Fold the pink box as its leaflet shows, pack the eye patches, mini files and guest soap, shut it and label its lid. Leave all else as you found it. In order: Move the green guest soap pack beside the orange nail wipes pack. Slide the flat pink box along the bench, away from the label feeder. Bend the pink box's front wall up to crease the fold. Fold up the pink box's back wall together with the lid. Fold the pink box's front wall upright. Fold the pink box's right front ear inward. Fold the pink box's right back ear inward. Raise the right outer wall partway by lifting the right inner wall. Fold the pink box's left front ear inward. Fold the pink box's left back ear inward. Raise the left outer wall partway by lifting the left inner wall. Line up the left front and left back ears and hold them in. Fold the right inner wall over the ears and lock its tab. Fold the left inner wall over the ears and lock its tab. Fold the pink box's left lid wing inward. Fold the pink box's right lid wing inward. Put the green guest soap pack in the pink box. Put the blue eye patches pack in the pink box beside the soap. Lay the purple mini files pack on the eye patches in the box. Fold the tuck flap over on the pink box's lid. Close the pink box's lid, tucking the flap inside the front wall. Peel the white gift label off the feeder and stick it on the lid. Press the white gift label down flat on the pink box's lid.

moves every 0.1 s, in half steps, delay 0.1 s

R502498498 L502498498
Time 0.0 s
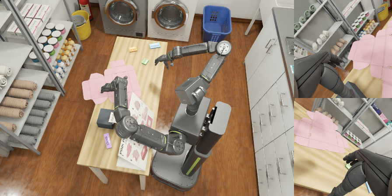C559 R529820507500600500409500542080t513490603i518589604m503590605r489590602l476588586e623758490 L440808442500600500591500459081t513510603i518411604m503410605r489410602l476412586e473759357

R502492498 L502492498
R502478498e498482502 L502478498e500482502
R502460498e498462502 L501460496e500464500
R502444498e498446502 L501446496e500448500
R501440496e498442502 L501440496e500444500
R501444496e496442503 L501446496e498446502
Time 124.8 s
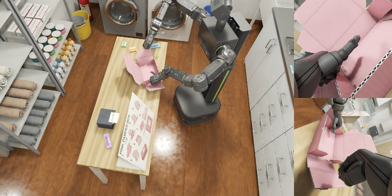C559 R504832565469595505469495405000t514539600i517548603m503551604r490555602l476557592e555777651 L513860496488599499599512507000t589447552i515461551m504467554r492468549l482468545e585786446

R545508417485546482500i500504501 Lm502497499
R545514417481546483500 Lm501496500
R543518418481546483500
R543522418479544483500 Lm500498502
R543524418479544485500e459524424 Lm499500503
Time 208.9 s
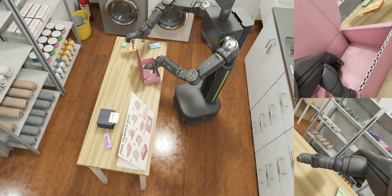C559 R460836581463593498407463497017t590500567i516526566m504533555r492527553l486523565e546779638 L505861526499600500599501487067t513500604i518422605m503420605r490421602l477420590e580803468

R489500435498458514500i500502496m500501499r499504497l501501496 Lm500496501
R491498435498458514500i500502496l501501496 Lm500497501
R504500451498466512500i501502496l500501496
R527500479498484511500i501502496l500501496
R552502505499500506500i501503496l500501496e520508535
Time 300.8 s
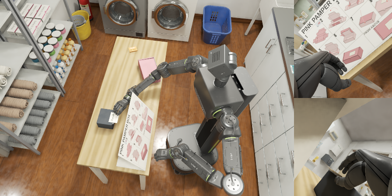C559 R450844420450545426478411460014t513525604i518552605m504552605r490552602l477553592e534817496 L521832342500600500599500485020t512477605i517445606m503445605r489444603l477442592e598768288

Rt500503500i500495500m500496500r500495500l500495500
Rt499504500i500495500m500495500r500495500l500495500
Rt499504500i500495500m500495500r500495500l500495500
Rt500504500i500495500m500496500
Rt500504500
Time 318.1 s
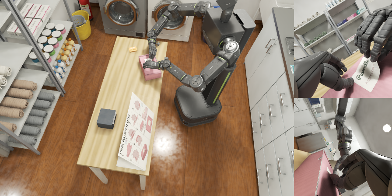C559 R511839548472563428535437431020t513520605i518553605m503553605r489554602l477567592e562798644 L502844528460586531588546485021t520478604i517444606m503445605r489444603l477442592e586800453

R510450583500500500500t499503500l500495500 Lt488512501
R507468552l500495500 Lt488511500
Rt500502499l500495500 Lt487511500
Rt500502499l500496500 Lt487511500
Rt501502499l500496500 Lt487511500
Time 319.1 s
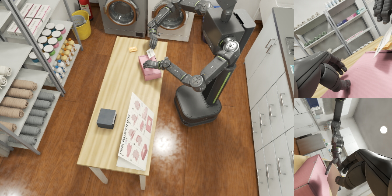C559 R513831564471563428535437431015t512525604i518553605m503553605r489554602l476556592e568790654 L502844528460586531588546485020t511477604i517444606m503445605r489444603l477442592e585800453

R499500496
Rt501500500 Lt494511501
hold
hold
Lt495511500
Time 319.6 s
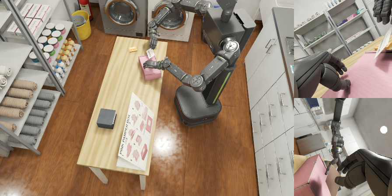C559 R513831564471563428535437431016t513524605i518553605m503553605r489554602l476555592e568790654 L502844528460586531588546485020t511477605i517444606m503445605r489444603l477442592e585799453

hold
R501500492 L501504494
R494500466491504497500 L503486491t495511501
R485500438481506493500 L508464485500498500500
R479502414474510492500 L517452471t497509501e508464466
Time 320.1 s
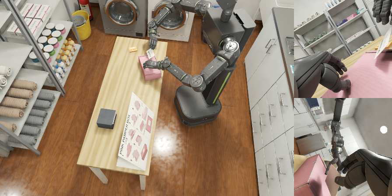C559 R512831563471563427534436431016t513524605i518553605m503553605r489554602l476555592e568791653 L502844528460587531588546485021t511478604i517444606m503445605r489444603l477442592e586799452

R479504410472510493500t499499500 L529448457500496500500t502499500e521462454
R486512429479508493500 L536452447t505492500e528462449
R493520457485506496500 L540458447500496500500t505491500e534468450
R499520480 L528470461
Lt501497499
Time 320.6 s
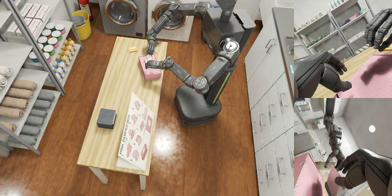C559 R509832548471552420527424441016t512524605i518553605m503553605r489554602l476555592e564801644 L507835520460587530588546487023t511480605i517444606m503445605r489444603l477442592e590793444

Rt500501500 L507494491
hold
L504498499
Rt500500499
hold
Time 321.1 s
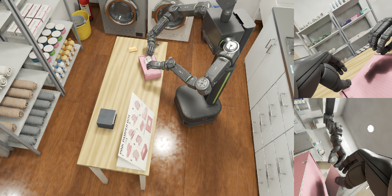C559 R508834547470551419527423442016t512524605i518553605m503553605r489554602l476555592e564802642 L508833517459587529588546487020t513477604i517444606m503445605r489444603l477442592e592791441

R502498500
hold
L502498498
R502496500t500500501
hold
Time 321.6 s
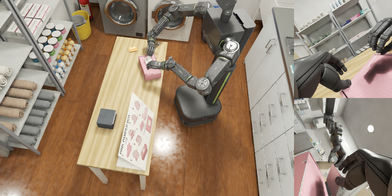C559 R508834547470551419527423441016t512524604i518553605m503553605r489554602l476555592e564802642 L508833517459587529588546487020t512477604i517444606m503445605r489444603l477442592e592791441

hold
hold
hold
Rt501500500
hold
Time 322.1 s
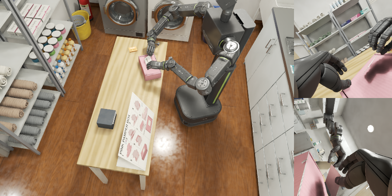C559 R508834547470551419527423441016t512524605i518553605m503553605r489554602l476555592e564802642 L508833517459587529588546487020t512477604i517444606m503445605r489444603l477442592e592791441

R502502502
R502510502
R504518501
R509524503
R511526502t499500500
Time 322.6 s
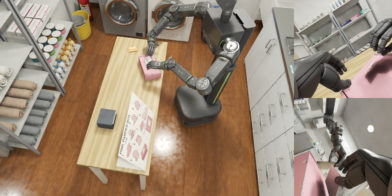C559 R508835547470551419527423441016t513524605i518553605m503553605r489554602l476555592e564803642 L508833517459587529588546487020t512477604i517444606m503445605r489444603l477442592e592791441

R513526504
R512526502
R511524502
R511522502
hold
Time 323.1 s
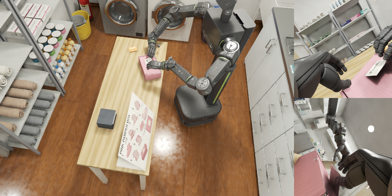C559 R510840548470551419527423442016t512524605i518553605m503553605r489554602l476555592e565805641 L508833517459587529588546487020t512477604i517444606m503445605r489444603l477442592e592791441

hold
hold
hold
Rt500501499 L493510540
L481520578
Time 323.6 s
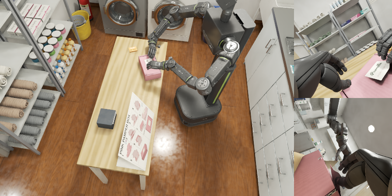C559 R511842548470551419527423441016t512524605i518553605m503553605r489554602l476555592e566806641 L508833517459587529588546487020t512477604i517444606m503445605r489444603l477442592e592791441

L472530610e440538587
L469534617e441538595
Rt500499500 L477534593e457534580
L488534563e476530559
Rt500499501 L495532531
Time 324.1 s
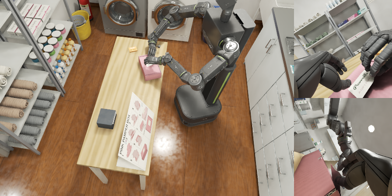C559 R511842548470551419527423441015t513525604i518553605m503553605r489554602l476555592e566806641 L503838535460587530588545487020t512477604i517444606m503445605r489444603l477442592e582797455

L500530514
L501528506
L501526506
L501518504
Lt500501501
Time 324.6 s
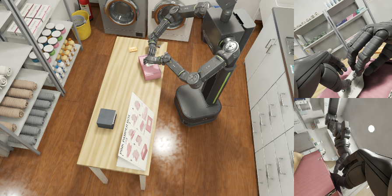C559 R511842548470551419527423441016t513524605i518553605m503553605r489554602l476555592e566806641 L502844539459586529588546487019t513476604i517444606m503445605r489444603l477442592e581802461

Lt500504502
Lt500506502
Rt500501500 Lt499508502
Lt499510502
Lt499511502
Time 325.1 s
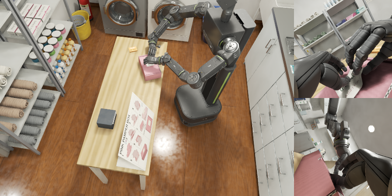C559 R511842548470551419527423441016t513524605i518553605m503553605r489554602l476555592e566806641 L503845539459586529588546487014t513471603i517444606m503445605r489444603l477442592e582802461

Rt500501499 L500508498t499512503
L500510498t499513503
R501500504 Lt499514503
R501500508 Lt498516502
R500500512 Lt498517502
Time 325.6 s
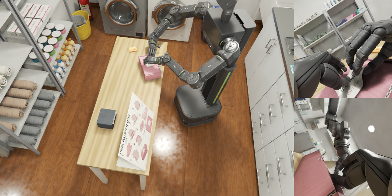C559 R511842548470551419527423441016t513524604i518553605m503553605r489554602l476555592e566806641 L503845539459586530588546487014t514471604i517444606m503445605r489444603l477442592e582802461

R500498514 Lt497518502
R501498516 Lt497519502
R501498516t499502500 Lt496520502
R502498514 L502512500t496520502
Lt495521502
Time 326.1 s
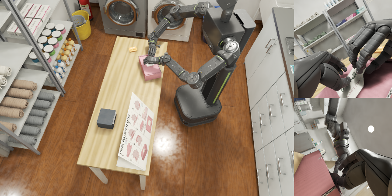C559 R511842550470551419527423442016t513524604i518553605m503553605r489554602l476555592e566806642 L502845539459586530588546487015t515472603i517444606m503445605r489444603l477442592e581802461

Rt500501500 Lt496522502
Lt496523502
Lt496524502
Lt496525502
Lt495526502
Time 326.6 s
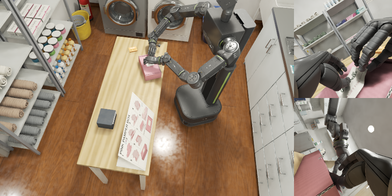C559 R511842551470551419527423441014t513526604i518553605m503553605r489554602l476555592e567805643 L502845540459586530588546487015t513473603i517444606m503445605r489444603l477442592e581802461

hold
R500500498 Lt495527502
hold
Lt495527501
Lt495528501
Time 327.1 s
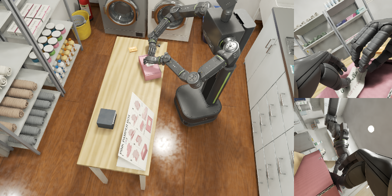C559 R511842551470551419527423442014t513526604i518553605m503553605r489554602l476555592e567805642 L502844540459586530588546487016t513473604i517444606m503445605r489444603l477442592e581802461

hold
Lt495529500
hold
Lt495529500
R501498504 Lt495529500
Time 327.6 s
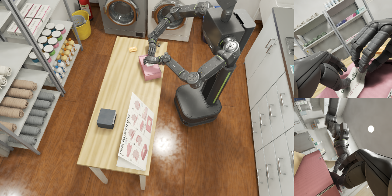C559 R511843551470551419527423442014t513526604i518553605m503553605r489554602l476555592e566806642 L502844540459586530588546487017t513474603i517444606m503445605r489444603l477442592e581802461

R502498512
R502496522
R503496528 Lt495529501
R502496526
hold
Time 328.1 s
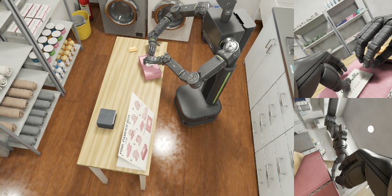C559 R511842555470551419527423442014t513526604i518553605m503553605r489554602l476555592e567805644 L502845540459586530588546487017t513475603i517444606m503445605r489444603l477442592e581802461

Lt495528501
hold
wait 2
Le517532505
L504514497500500500500e535560512
Le548582522
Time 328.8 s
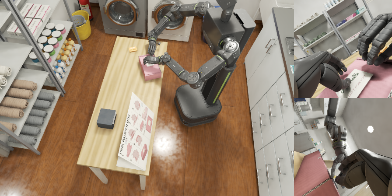C559 R511842557470551419527423442014t513526604i518553605m503553605r489554602l476555592e568804645 L502844540459586530588546487018t513475603i517444606m503445605r489444603l477442592e582803461

L503514495t495528501e556592533
Le560592543
R502498500 L503512493e557584547
R502494510 L503502493495506497500e533546527
R502490522 L505488495490516491500t496526500
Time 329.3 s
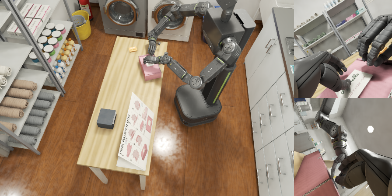C559 R511842557470551419527423441014t513526604i518553605m503553605r489554602l476555592e568804645 L502844540459586530588546487019t512477604i517444606m503445605r489444603l477442592e591818467

R503484532 L509484494486526488500t496525500
R506482535 L511486496483534485500
R508478537 L513492496481536485500t498513500
R508476537 L511496496481538483500t499505500
R508474537 L511496496479538483500t501497500
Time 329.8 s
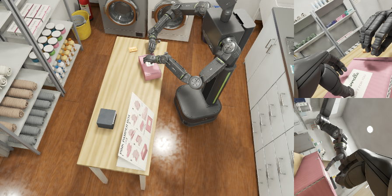C559 R511839562470551420527424441014t513526604i518553605m503553605r489554602l476555592e570801649 L504842540471592528587537469040t509497605i517444606m503445605r489444603l477442592e588813464

R508474537e508472523 L510496496481540483500t503485500
R508474535 L510496498481540483500t503482500
R510476535 L510498498481538483500t502485499
R510476535 L510498498479538483500t501491499
R510474535 L510498500479538483500
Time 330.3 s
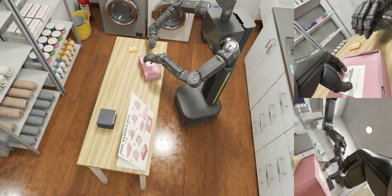C559 R513835570470551420527424441014t513526604i518553605m503553605r489554602l476555592e572796654 L506843539489597520579521442024t512481605i517444606m503445605r489444603l477442592e580799461

R510474535 L510498500481538483500
R510474535 L512498500481538481500
R510476535 L512498502481540481500
R510476533 L513498504481538483500
R508482525 L505504517484530491500
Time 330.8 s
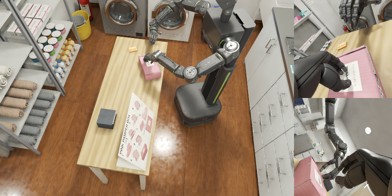C559 R514830577470551420527424441014t513526604i518553605m503553605r489554602l476555592e576791659 L508843539504600507562503422020t512477604i517444606m503445605r489444603l477442592e574792466

L499510533488516500500
L497522531
L499532520496502503500
L499528506503500495500
L502516498508500486500
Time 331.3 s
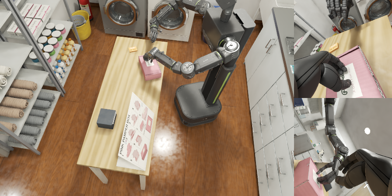C559 R515828580470551420527423441014t513526604i518553605m503553605r489554602l476555592e577789661 L508846543508600498552495415020t512477604i517444606m503445605r489444603l477442592e571792474

R502498498 L508502478505500491500
L515492459496500503500m500497502
L517500457493500509500
L513514467495500507500m500498502
L507518483501500496500r500502499
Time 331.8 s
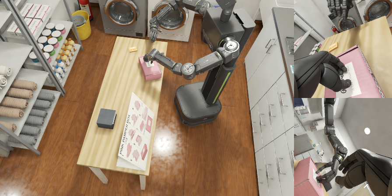C559 R514828581470551419527423442014t513526604i518553605m503553605r489554602l476555592e577789661 L509846540509600499552495414020t512477604i517445606m503444605r489442603l477442592e572792471

L504516489508500486500r500502499
L510504474503498491500r500503499e502498488
L517492455496498501500m501498502e511486458
L518502452493498507500r500503499
L514514465
